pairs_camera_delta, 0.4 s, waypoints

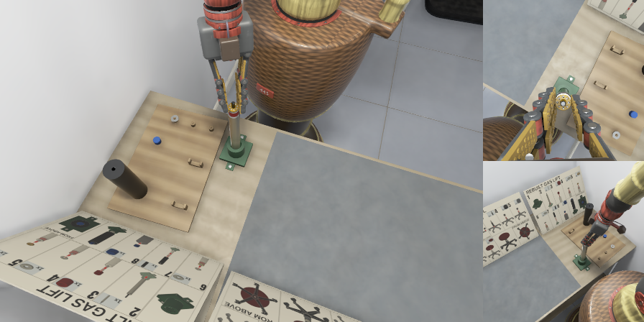R -19 -130 606, 6 62 78, -98 19 -8, 22. Camera 752, -1 -40 -92

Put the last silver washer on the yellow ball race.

position x=+0 y=+0 z=+0 rotation rx=-0.1 ry=+0.0 rz=+0.0 grip=+16
